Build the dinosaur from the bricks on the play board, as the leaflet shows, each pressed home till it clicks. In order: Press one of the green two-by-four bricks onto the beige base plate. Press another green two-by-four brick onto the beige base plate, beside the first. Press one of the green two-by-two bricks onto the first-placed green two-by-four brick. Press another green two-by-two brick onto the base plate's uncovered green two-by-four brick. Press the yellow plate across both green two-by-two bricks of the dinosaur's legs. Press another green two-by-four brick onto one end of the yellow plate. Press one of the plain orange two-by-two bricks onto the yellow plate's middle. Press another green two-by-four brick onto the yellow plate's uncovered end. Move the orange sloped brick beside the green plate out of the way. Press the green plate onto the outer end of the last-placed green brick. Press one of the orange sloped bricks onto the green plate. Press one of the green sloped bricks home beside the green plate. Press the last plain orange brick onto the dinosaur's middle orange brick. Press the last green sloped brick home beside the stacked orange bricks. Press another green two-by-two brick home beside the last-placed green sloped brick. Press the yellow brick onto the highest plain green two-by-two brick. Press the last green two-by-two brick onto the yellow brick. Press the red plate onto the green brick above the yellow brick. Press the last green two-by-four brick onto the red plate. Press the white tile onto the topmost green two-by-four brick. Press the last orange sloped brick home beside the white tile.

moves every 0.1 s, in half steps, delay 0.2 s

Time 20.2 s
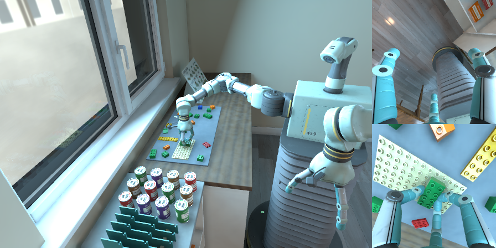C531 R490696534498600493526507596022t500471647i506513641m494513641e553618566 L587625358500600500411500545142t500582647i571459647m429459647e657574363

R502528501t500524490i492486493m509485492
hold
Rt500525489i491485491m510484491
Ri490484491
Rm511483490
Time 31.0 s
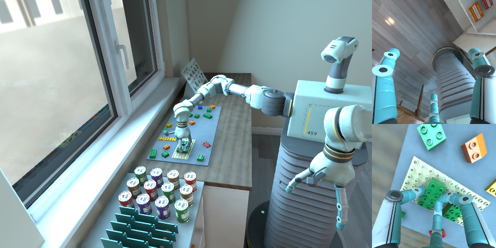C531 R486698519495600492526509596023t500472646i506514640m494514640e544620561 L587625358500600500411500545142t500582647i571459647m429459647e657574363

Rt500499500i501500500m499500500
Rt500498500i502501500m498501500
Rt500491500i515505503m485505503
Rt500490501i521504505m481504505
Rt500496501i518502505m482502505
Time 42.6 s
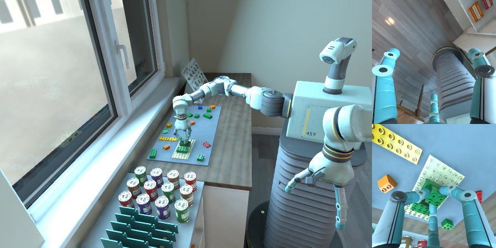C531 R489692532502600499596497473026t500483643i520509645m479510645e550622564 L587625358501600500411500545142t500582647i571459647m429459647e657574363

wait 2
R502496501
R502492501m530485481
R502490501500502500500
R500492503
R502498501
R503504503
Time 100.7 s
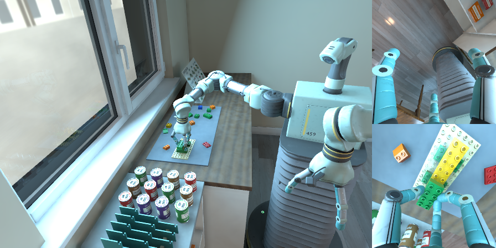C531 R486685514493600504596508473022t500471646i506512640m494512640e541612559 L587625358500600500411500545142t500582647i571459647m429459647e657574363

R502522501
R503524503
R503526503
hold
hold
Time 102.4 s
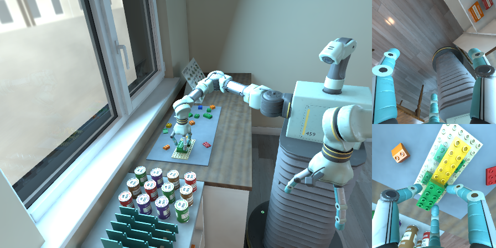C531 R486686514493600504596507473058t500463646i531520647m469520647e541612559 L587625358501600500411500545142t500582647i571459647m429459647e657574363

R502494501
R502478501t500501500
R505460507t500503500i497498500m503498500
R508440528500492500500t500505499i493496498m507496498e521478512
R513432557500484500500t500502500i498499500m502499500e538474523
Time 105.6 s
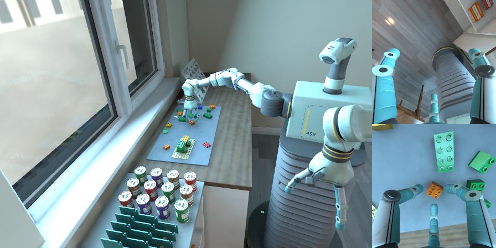C531 R501693595500600500585500553049t500467647i528516647m472516647e564614571 L587625358501600500411500545142t500582647i571459647m429459647e657574363

hold
hold
hold
R503498500t500504500i496498500m504498500
Rt500512500i490494500m510494500
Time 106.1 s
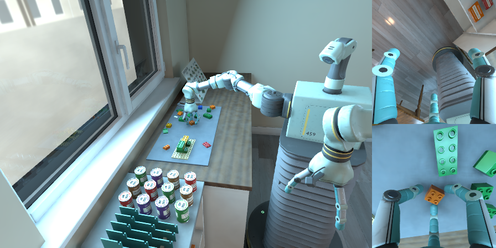C531 R501698595500600500585500553049t500467647i528516647m472516647e563617571 L587625358501600500411500545142t500582647i571459647m429459647e657574363

Rt500505500i497498500m503498500
Rt500508497i490494496m510494496
Rt500514493i480489489m520489489
Rt500522489i470484482m530483482
Rt500521489i470484481m530484481
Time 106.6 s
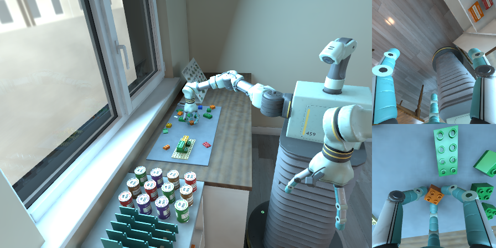C531 R501698595500600500585500553032t500477645i522511646m478511646e563617571 L587625358501600500411500545142t500582647i571459647m429459647e657574363

Rt500520490m530485481
Ri471485482
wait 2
R501480493500508500500
R498456480500520500500
R492416452500548500500e513450503
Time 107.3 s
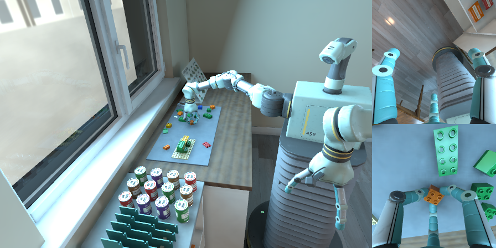C531 R501698595500600500585500553028t500479644i521510645m479510645e563617571 L587625358501600500411500545142t500582647i571459647m429459647e657574363

R486386422500578500500
R482386395500604500500
R479404377500622500500i470486481m530486481
R478438369498630499500e488472493
R477466367498636499500e481496492
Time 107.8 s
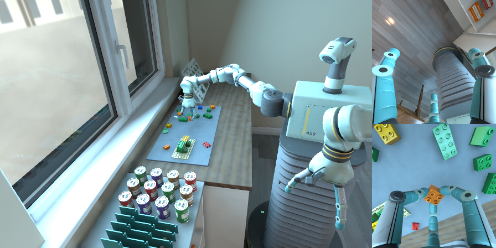C531 R498682584500600500599500516028t500479644i521510645m479510645e566608572 L587625358501600500411500545142t500582647i571459647m429459647e657574363

R476486364497636500500e471516492
R476494364498638499500e465526489
R475496363500638500500e455536486
R476496362498640499500m531487481
R475496360498642499500
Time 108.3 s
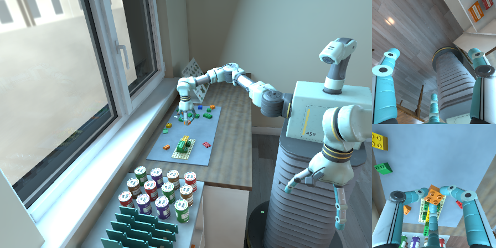C531 R494677559500600500576499435028t500480644i520510645m479510645e563606570 L587625358501600500411500545142t500582647i571459647m429459647e657574363

R475496360498642499500
R479496374498628499500e433542468
R482496395498608499500e439538471
R488502426498576499500e458534476
R494508457500546500500i469487481
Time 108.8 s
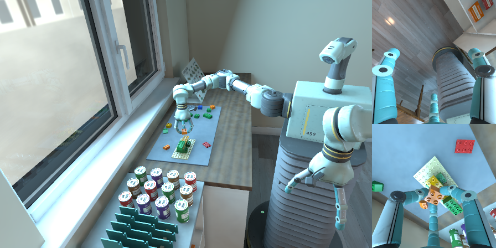C531 R489677533500600499499499400028t500480644i521510645m480510645e553613566 L587626358501600500411500545142t500582647i571459647m429459647e657574363

R499510479
R502508494
hold
R503500500
hold
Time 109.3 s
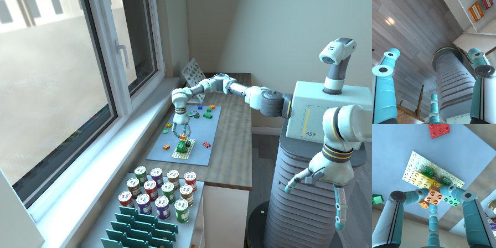C531 R487679526500600499473499404028t500480644i520511645m479510645e547618563 L587625358501600500411500545142t500582647i571459647m429459647e657574363

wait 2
R503506503499500502500
R503514503
R503522503
R502524501t500518491m532487481
R501522498
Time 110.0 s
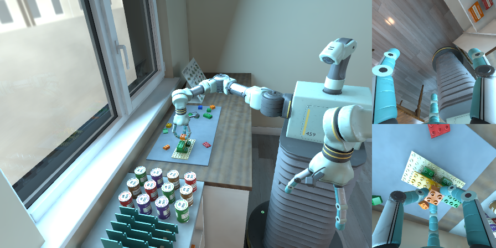C531 R488680525500600499473499404028t500480644i520511645m479510645e548618564 L587625358501600500411500545142t500582647i571459647m429459647e657574363

R501516498
R501512498
R503510500
R503512500
R503512500
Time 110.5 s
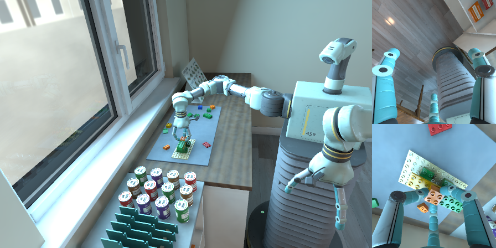C531 R487684525500600498473498404028t500480644i520511645m479511645e548620563 L587625358501600500411500545142t500582647i571459647m429459647e657574363

R503514500
R503518500
R503518500500500500500
hold
hold
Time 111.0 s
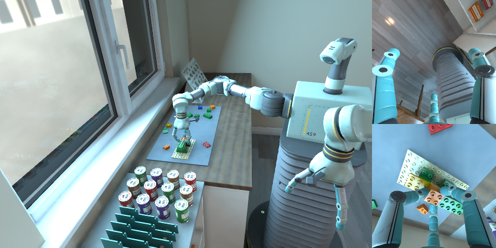C531 R487686525499600498472498404028t500480644i520511645m479510645e547621563 L587625358500600500411500545142t500582647i571459647m429459647e657574363

Rt500519490i471484482m529484481
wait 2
R502504501t500510496i484492493m516492493
R502498501t500501500i499500500m500500501
R503494500t500499500i501501500m499501500
R503492500i500501500m500501500
Rt500499500i500501500m500501500
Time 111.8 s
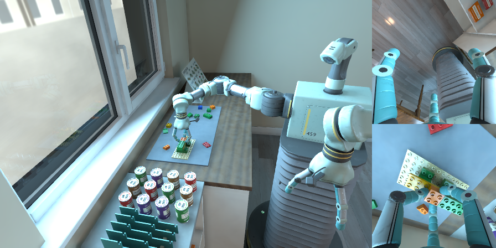C531 R487686525499600498472498404029t500479644i521510645m479510645e547621563 L587625358501600500411500545142t500582647i571459647m429459647e657574363

Rt500498500i501502500m498502500
Rt500496500i502502500m498502500
R504494501t500497500m498502500
Rt500499500
Rt500499500
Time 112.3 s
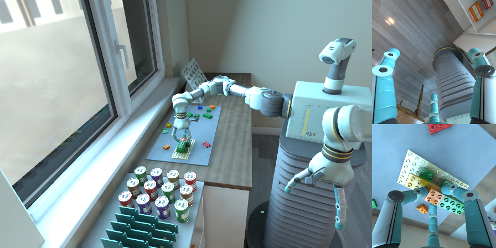C531 R487685525499600498473498404036t500476644i524512645m476512646e547621563 L587625358501600500411500545142t500582647i571459647m429459647e657574363

R502488501t500497501i501502500m499502500
R502478501t500496502i502502501
R502458501t500496502m499502501e500492500
R503446500i501501501e498482499 Le494498501
R503444500t500498500e497480500
R503454500t500499500i500501500
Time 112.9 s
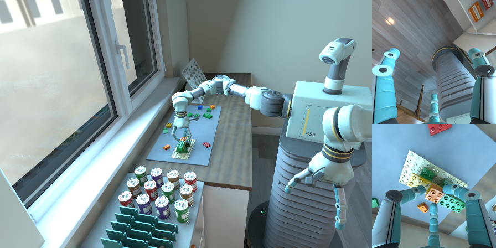C531 R487683525499600499472498404043t500471646i526514646m474514646e548620563 L587625358501600500411500545142t500582647i571459647m429459647e657574363

R502468501
hold
hold
hold
hold
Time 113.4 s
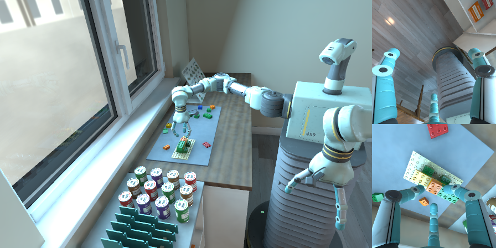C531 R487675525499600499473498404045t500469646i526515647m473515647e548616564 L587625358501600500411500545142t500582647i571459647m429459647e657574363

hold
B495499500
B487497500
R505498504 B477494500
B468492500
B458490500
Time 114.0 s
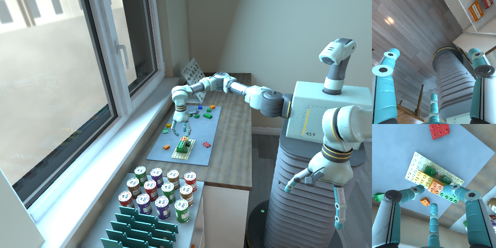C531 R488675527500600499473499404045t500469646i526515647m473515647e548616566 L587626360501600501411500545142t500582647i571459647m429459647e658574365

B450488500
B444486500
B438485500
B433484500
B430483500
